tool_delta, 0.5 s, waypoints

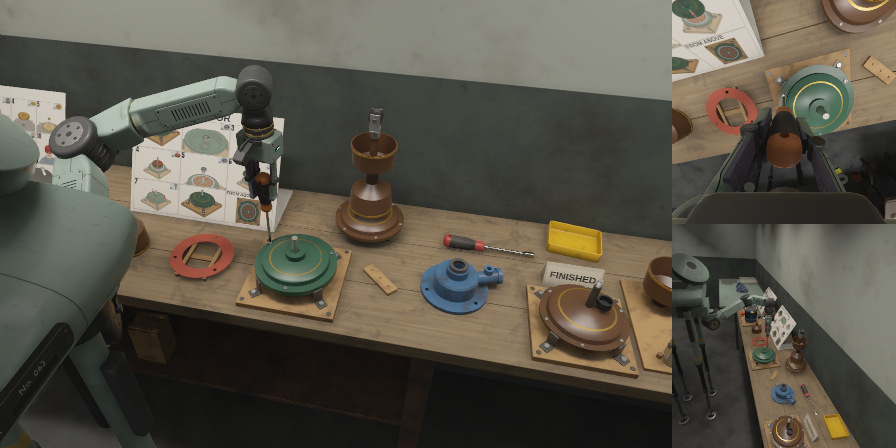R -155 705 942, 0 100 0, 90 0 -44, 31. Base. Camera 934, 0 65 76, 100 -1 0

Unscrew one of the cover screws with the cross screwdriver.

R501500506500500462491 B500500500
